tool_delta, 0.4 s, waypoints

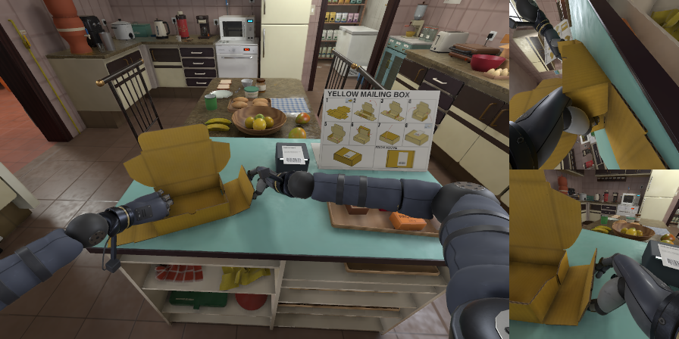R -21 504 504, -60 80 7, -13 -18 97, 50, tips 13 15 124, 23 80 125, 6 79 125, -10 40 66, -22 39 59. L -297 514 439, -20 58 79, -97 1 -25, 0, tips 12 -43 122, 16 -55 125, 4 -54 125, -12 -53 121, -28 -51 109. Base. Head -19 40. Camera 536, 0 64 77, 100 0 0

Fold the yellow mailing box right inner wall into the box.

R509496513501498499501t502499500i501499500m500500500r500500500l500500499 L512501510499497501500t506474487i503518493m501507496r500501500l500500500
